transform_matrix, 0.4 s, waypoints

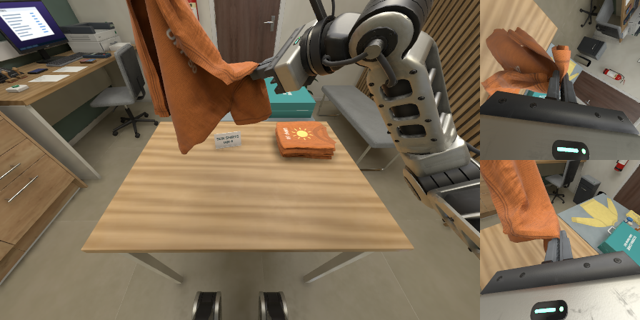R 492 -36 340, 67 61 -42, 74 -54 40, 3. L 481 165 526, 61 28 -74, 67 31 67, 5. Base. Head 0 46. Camera 121 0 453, 70 0 -72, 0 -100 0
right matrix: -0.012 0.740 0.672 0.492 0.578 -0.543 0.609 -0.036 0.816 0.396 -0.422 0.340; gripper: 0.003
left matrix: -0.420 0.674 0.608 0.481 0.908 0.314 0.279 0.165 -0.003 0.669 -0.743 0.526; gripper: 0.005
base: 0.000 0.000 0.000
head: 0.002 0.799

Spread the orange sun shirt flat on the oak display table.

right matrix: -0.011 0.721 0.693 0.489 0.775 -0.432 0.462 -0.071 0.632 0.542 -0.554 0.381; gripper: 0.000
left matrix: -0.310 0.683 0.661 0.481 0.951 0.229 0.209 0.167 -0.008 0.693 -0.721 0.525; gripper: 0.000
head: 0.000 0.796
